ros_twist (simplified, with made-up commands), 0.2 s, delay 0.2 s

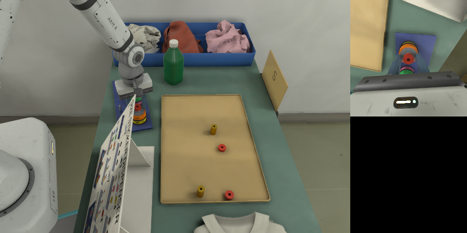R 447 225 75, 0 0 -100, -100 -7 0, 37. Base. Camera 365 -398 720, 22 62 -75, 95 -32 1

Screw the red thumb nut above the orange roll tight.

twist: {linear: {x: 0.001, y: -0.003, z: -0.001}, angular: {x: 0.01, y: -0.02, z: 2.00}}
gripper: {position: 0.037}
cmd_vel: {linear: {x: 0.000, y: 0.000}, angular: {z: 0.00}}
